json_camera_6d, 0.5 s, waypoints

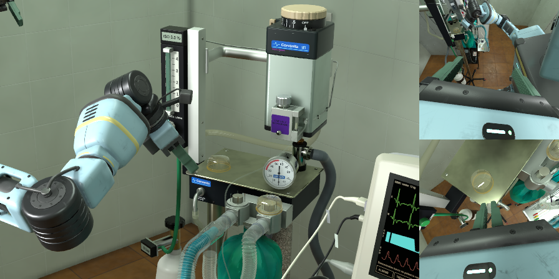R -40 52 1446, 56 69 45, 29 34 -89, 10. L -507 -268 1645, 50 68 -54, -86 29 -42, 110. Camera 576, 1 -94 -35
{"right": {"position": [-0.040, 0.052, 1.446], "rotation": [0.772, -0.636, 0.011, 0.294, 0.341, -0.893], "gripper": 0.010}, "left": {"position": [-0.507, -0.268, 1.645], "rotation": [0.133, -0.674, -0.727, -0.858, 0.289, -0.425], "gripper": 0.110}}

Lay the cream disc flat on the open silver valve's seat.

{"right": {"position": [-0.043, 0.049, 1.446], "rotation": [0.777, -0.630, 0.016, 0.295, 0.341, -0.892], "gripper": 0.010}, "left": {"position": [-0.507, -0.268, 1.645], "rotation": [0.133, -0.674, -0.727, -0.858, 0.288, -0.425], "gripper": 0.110}}
